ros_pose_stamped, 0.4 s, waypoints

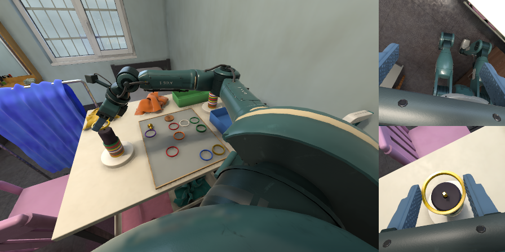R 566 -127 199, 46 54 -71, 76 -65 0, 57. L 351 225 343, 0 0 -100, 0 -100 0, 110. Base. Head -50 41. Camera 84 -64 490, 49 -58 -65, -76 -65 0
right_pose: {position: {x: 0.5660, y: -0.1268, z: 0.1990}, orientation: {x: -0.838, y: -0.389, z: -0.348, w: 0.159}}
right_gripper: {position: 0.0567}
left_pose: {position: {x: 0.3506, y: 0.2250, z: 0.3434}, orientation: {x: 1.000, y: 0.000, z: 0.000, w: 0.000}}
left_gripper: {position: 0.1100}
base: {forward: 0.0000, left: 0.0000, turn_left: 0.000}
head: {pan: -0.867, tilt: 0.711}

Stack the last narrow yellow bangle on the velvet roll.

right_pose: {position: {x: 0.5652, y: -0.1274, z: 0.1489}, orientation: {x: -0.838, y: -0.390, z: -0.347, w: 0.159}}
right_gripper: {position: 0.0507}
left_pose: {position: {x: 0.3506, y: 0.2249, z: 0.3434}, orientation: {x: 1.000, y: 0.000, z: 0.000, w: 0.000}}
base: {forward: 0.0000, left: 0.0002, turn_left: 0.000}
head: {pan: -0.866, tilt: 0.711}
